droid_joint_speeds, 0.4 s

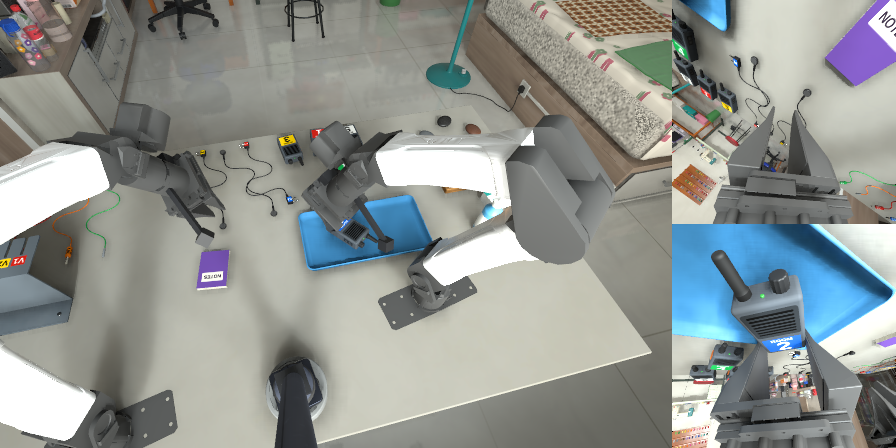R joints 25 -21 142 32 88 -2, 275 -196 38, 40 22 -89, -46 89 1, 49. L joints 33 9 104 37 81 39, 363 37 100, 32 -39 -86, 1 91 -41, 24. Camera -95 -28 633, 51 -22 -83, -40 -92 0

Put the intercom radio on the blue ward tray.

[0.02, 0.03, 0.15, -0.20, 0.05, 0.07, 0.47, 0.00, 0.00, 0.00, 0.00, 0.00, 0.00, 0.68]
